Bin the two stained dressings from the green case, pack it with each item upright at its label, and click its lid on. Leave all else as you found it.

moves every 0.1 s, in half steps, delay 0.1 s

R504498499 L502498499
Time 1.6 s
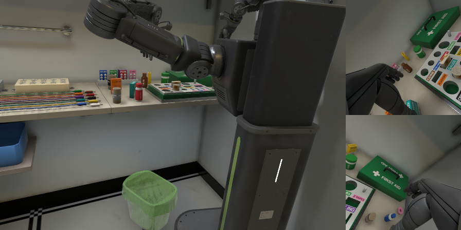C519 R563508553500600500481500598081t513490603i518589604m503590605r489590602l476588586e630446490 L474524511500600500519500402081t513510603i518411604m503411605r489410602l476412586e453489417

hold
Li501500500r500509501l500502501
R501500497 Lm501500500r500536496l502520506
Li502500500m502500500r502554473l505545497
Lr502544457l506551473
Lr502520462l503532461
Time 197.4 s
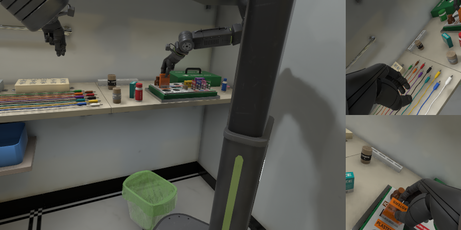C519 R492547531481598492457499590012t512527604i520550605m505551605r491536547l482535543e584486508 L402520452500600500522500403009t513472604i520450605m505450605r492466555l482467550e437486362

R501512497
R502512499
R502512499
R502510499
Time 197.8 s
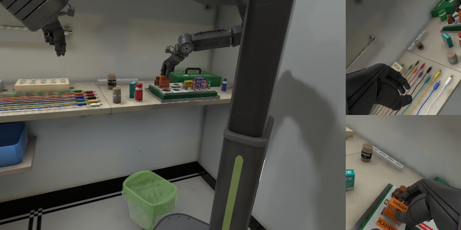C519 R492550530481598492457499590012t512527604i520550605m505551605r491536547l482535543e584487507 L402520452500600500522500403009t513472604i520450605m505450605r492466555l482467550e437486362

R501510497
R499510498
R499512498
R502512499
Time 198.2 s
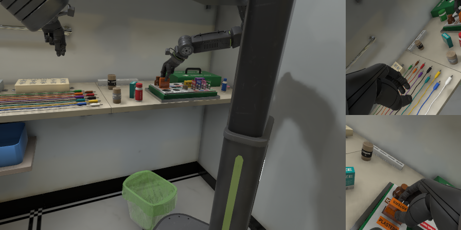C519 R491552530481598492457499590012t512527604i520550605m505551605r491536547l482535543e583488506 L402520452500600500522500403009t513472604i520450605m505450605r492466555l482467550e437486362

R502512499
R501510497
hold
hold
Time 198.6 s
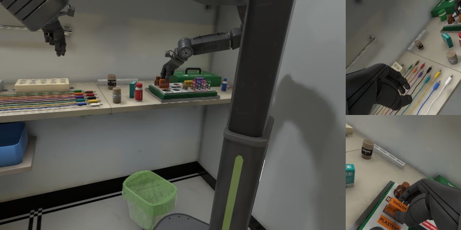C519 R491554531480598492457498590012t512527604i520550605m505551605r491536547l482535543e583489505 L402520452500600500522500403009t513472604i520450605m505450605r492466555l482467550e437486362

hold
R502498499t501505499i499497499m500497499
Rt501500500i500500501m500499500
Rt500499500i500501500m500501500
Rt500499500i500502500m500502500
Rt500498500i500502500m500503500
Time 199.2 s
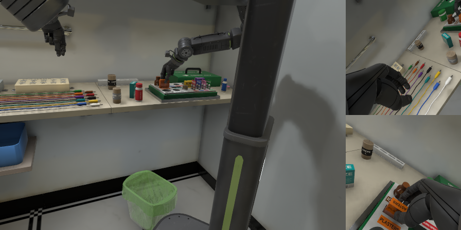C519 R491554531481598492457499590015t512525604i520552606m505552605r491536547l482535543e583489505 L402520452500600500522500403009t513472604i520450605m505450605r492466555l482467550e437486362

R501494497t500498500i500503500m500503500e498496507
R502468499501502497500t500492500i500509500m500509500r500500501l500499503e502488516
R502444510501506497500t500486500i500514500m500514500r500498505e502478527
R501442547503512492500t500482500i500518500m500518500r500499504l501498505
R499456588504516488500t500481500i500518500m500518500l500500503
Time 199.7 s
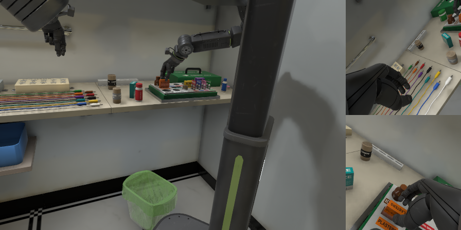C519 R492550531481598493458499591031t512517604i520561606m505561605r491535549l481534545e583487507 L402520452500600500522500403009t513472604i520450605m505450605r492466555l482467550e437486362

R500476618504518483500t500485500i500516500m500515500r500500502l500500502
R501486632504520483500l500500501
R502492634504520483500r500500502l500500501
R502494634504520483500e442492544
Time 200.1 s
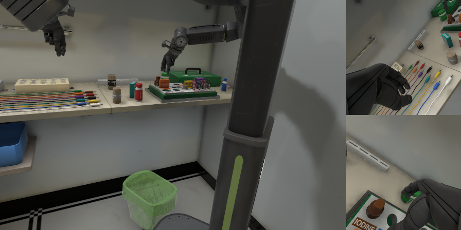C519 R492544550489599497468500595071t512498604i520581606m505581606r491534553l481534548e577484516 L402520452500600500522500403009t513472604i520450605m505450605r492466555l482467550e437486362

R503494625505518485500r500500502l501500501
R502494611504516488500
R501496570503510492500
R501496532r500499501
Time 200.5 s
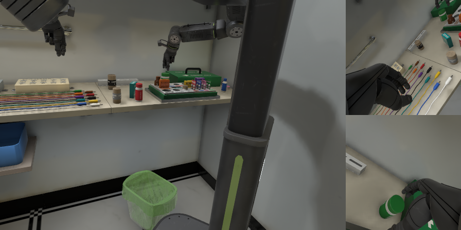C519 R492544572498600499479501598073t512496604i520583606m505582605r491534555l482533549e567483522 L402520452500600500522500403009t513472604i520450605m505450605r492466555l482467550e437486362

R502498506l500499501
hold
hold
hold
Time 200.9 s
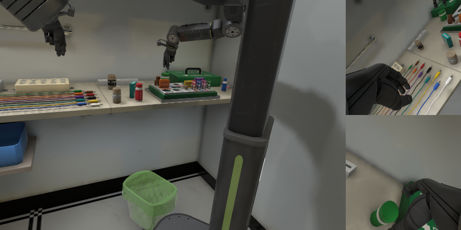C519 R492543577500600500481500598073t512496604i520583606m505582605r491534556l482533550e565483523 L402520452500600500522500403009t513472604i520450605m505450605r492466555l482467550e437486362

hold
hold
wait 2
R497518497t500506500i500496500m500495500
R493538498t500511500i500490500m500489500
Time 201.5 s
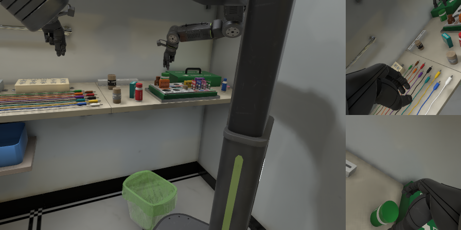C519 R492544577500600500481500598073t512497604i520582606m505582605r491534556l482532550e565483523 L402520452500600500522500403009t513472604i520450605m505450605r492466555l482467550e437486362

R493554498500502500500t500512500i500490500m500488500
R497552499t500511500i500491500m500488500
R499536498t500511500i500491500m500488500
Rt500509500i500491500m500495500
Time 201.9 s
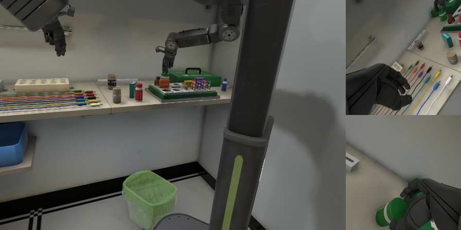C519 R491553577500600500481500598046t512510605i520570606m505567606r491534556l482532550e561487521 L402520452500600500522500403009t513472604i520450605m505450605r492466555l482467550e437486362

Rt501500500i500501500m500499500
Rt501504499i500503499m500497499r500500499l500500499
Rt501509499i500500499m500494498r500500497l501500498
R501500497t500511498i500497499
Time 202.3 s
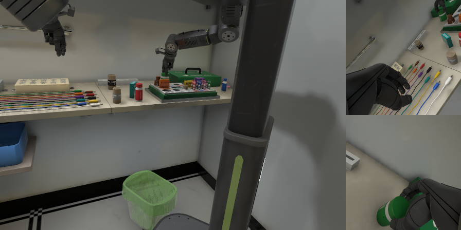C519 R491554577500600500481500598043t513512604i520569605m505566605r491533555l482532550e560488520 L402520452500600500522500403009t513472604i520450605m505450605r492466555l482467550e437486362

Rl501501498
Rt500512499i500495500m500491499r500500498l501500498
Rt500512499r500500498l501500498
Rr500500498l500500498
hold
R501494497m500491498r500500498l500500498
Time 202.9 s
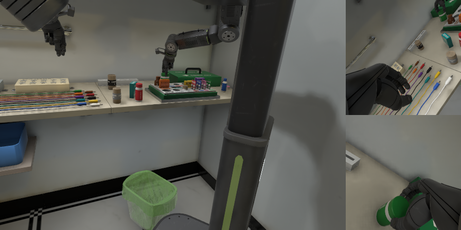C519 R491554577500600500481500598041t513513605i520566605m505565606r492533551l482533546e561488520 L402520452500600500522500403009t513472604i520450605m505450605r492466555l482467550e437486362

R503470497500496500500
R510440494500492500500
R532414483500488500500r500501498l500501499
R557406470500484500500e587414527
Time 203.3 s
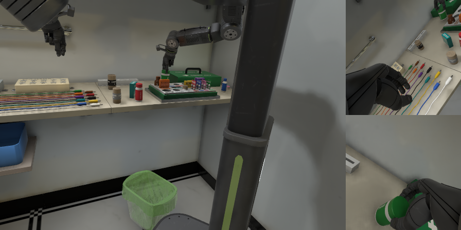C519 R492547577500600500479500598041t513513605i520566605m506565606r492533549l482533544e563486521 L402520452500600500522500403009t513472604i520450605m505450605r492466555l482467550e437486362

R583420453500480500500e605396517
R597442441500480500500e611398498
R605470432499478498500e607424467
R603496435499478498500e597452446
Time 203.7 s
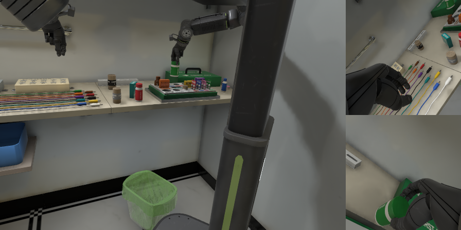C519 R506535569500600501468499595041t513513605i520566605m506565606r492534548l482534544e581470524 L403520452500600500522500403009t513472604i520450605m505450605r492466555l482467550e437486362

R586526450499480498500e569480446
R558550467500484500500e537500462
R530544484
hold
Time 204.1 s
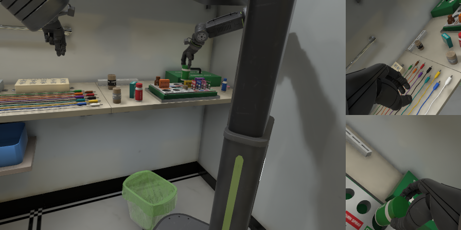C519 R520540561500600500457500590041t513513605i520566605m506565606r492534548l482534544e594465515 L403520452500600500522500403009t513472604i520450605m505450605r492466555l482467550e437486362

R503506497
hold
hold
hold
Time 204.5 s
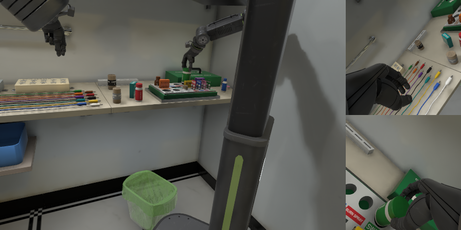C519 R520542561500600500456500590041t513513605i520566605m506565606r492534548l482534544e595466514 L402520452500600500522500403009t513472604i520450605m505450605r492466555l482467550e437486362

hold
R502500499499500498500
R503500501500500496500
R503504501500500496500
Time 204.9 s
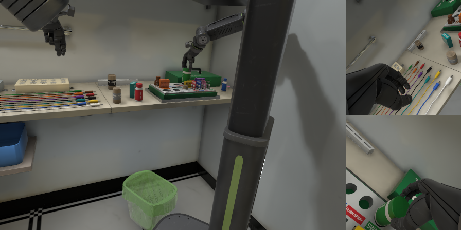C519 R521542561501600500456500590041t513513605i520566605m506565606r492534548l482534544e595466514 L402520452500600500522500403009t513472604i520450605m505450605r492466555l482467550e437486362

R502506499
R502510499t499513498r500501499l500501499
R501510497
R501510497
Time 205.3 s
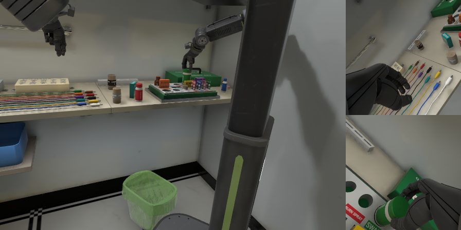C519 R521544561502600500456501590041t512513605i520566605m506565606r492535548l482534543e594466515 L402520452500600500522500403009t513472604i520450605m505450605r492466555l482467550e437486362

R501510497
R501512497
R501512497r500501500
R501510497
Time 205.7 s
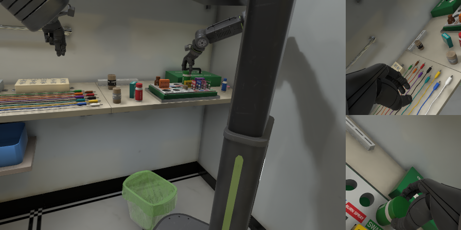C519 R521546561502600500456501590041t512513605i520566605m506565606r492535547l482535543e593467515 L402520452500600500522500403009t513472604i520450605m505450605r492466555l482467550e437486362

R501510497
R501512497
R501512497
R501510497
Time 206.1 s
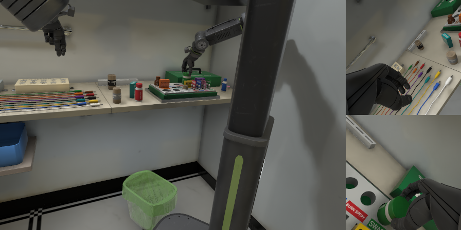C519 R521548561502600500457501590041t512513605i520566605m506565606r492536547l482535543e593469514 L402520452500600500522500403009t513472604i520450605m505450605r492466555l482467550e437486362

R501510497
R501510497
R501510497
R501510497
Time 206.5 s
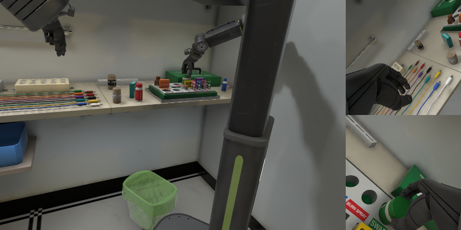C519 R521550561502600500456501590041t512513605i520566605m506565606r492536547l482535543e592471514 L402520452500600500522500403009t513472604i520450605m505450605r492466555l482467550e437486362

R501512497
R501510497
Rt501513498
R501498497
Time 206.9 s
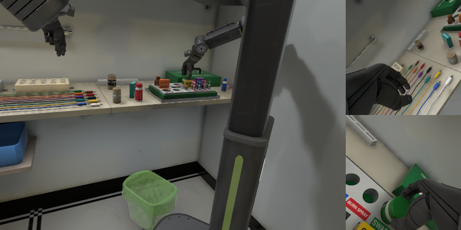C519 R521552561502600500457501590041t512513605i520566605m506565606r492536547l482535543e592472513 L402520452500600500522500403009t513472604i520450605m505450605r492466555l482467550e437486362

hold
hold
hold
hold
hold
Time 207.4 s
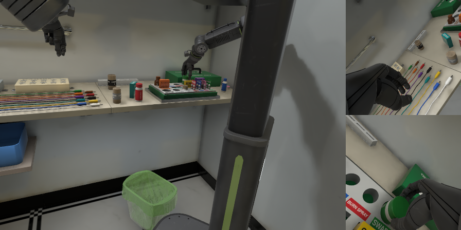C519 R521552561502600500456501590041t512513605i520566605m506565606r492536547l482535543e592472513 L402520452500600500522500403009t513472604i520450605m505450605r492466555l482467550e437486362

Rt501510499i499497500m500493499
R500496500t500504500i500499500m500497500
Rt500499500i500501500m500501500
Rt500499500i500501500
Rt500498500i500502500m500502500
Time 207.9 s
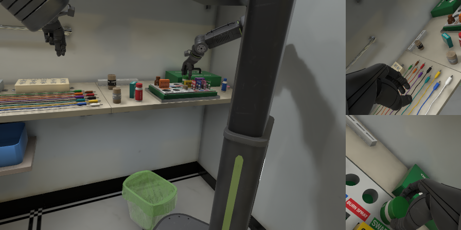C519 R521552561502600500456501590043t513511605i520567605m506566606r492536547l482535543e592472513 L402520452500600500522500403009t513472604i520450605m505450605r492466555l482467550e437486362

R501494497t500498500i500503500m500502500
R503478497501500502500t500495500i500505500m500506500r500500501l500500501
R500460496498500507500t500492500i500509500m500510500l500500502
R500458494494498517500i500506500r500498505l500499503
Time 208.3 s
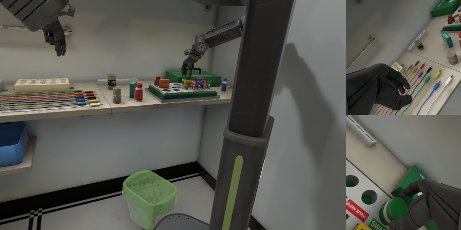C519 R521550561502600500456500590051t513508605i520571606m506570606r492536548l481535543e592471513 L402520452500600500522500403009t513472604i520450605m505450605r492466555l482467550e437486362

R496462489490498530500i500504500r500499503l501498505
R482470475486496537500m500501499l500499503
R462474457486494537500r500500502l500500502
R437480436492494529500l500500501
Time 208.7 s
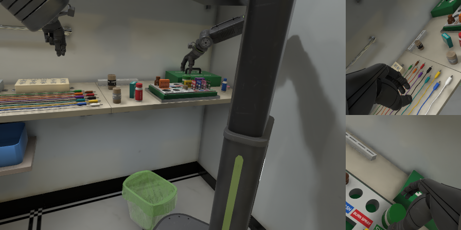C519 R518544558484599494455499589062t513502605i520577606m506577605r492535551l482533548e596467512 L402520452500600500522500403009t513472604i520450605m505450605r492466555l482467550e437486362

R421486421496492517500e488544479
R409492413497492510500r500500502l500500501e476558481
R408494411498492507500l500500501e466560485
R408494411498492507500
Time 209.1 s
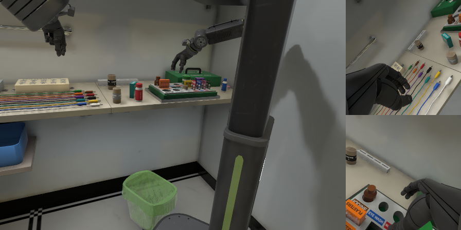C519 R504542545474596489451497587063t512502605i520577606m506577605r492534554l482533549e595473508 L402520452500600500522500403009t513472604i520450605m505450605r492466555l482467550e437486362

R408492411497492510500r500500502l501500501
R407492409497490510500
R407494409498490507500
R408494411498490507500
